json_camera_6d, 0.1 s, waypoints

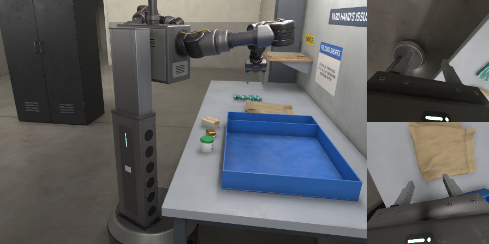R 396 -225 1622, 11 80 59, 97 3 -22, 70. L -33 -376 2032, 0 94 34, 99 -4 13, 70. Base. Camera 1359, 0 -94 -34
{"right": {"position": [0.396, -0.225, 1.622], "rotation": [0.195, -0.604, 0.773, 0.975, 0.032, -0.221], "gripper": 0.070}, "left": {"position": [-0.033, -0.376, 2.032], "rotation": [-0.137, -0.337, 0.932, 0.991, -0.044, 0.129], "gripper": 0.070}, "base": [0.000, 0.000, 0.000]}

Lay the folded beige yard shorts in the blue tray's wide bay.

{"right": {"position": [0.396, -0.224, 1.621], "rotation": [0.195, -0.598, 0.777, 0.974, 0.025, -0.225], "gripper": 0.070}, "left": {"position": [-0.034, -0.376, 2.032], "rotation": [-0.145, -0.339, 0.930, 0.989, -0.048, 0.137], "gripper": 0.070}, "base": [0.001, 0.000, -0.186]}
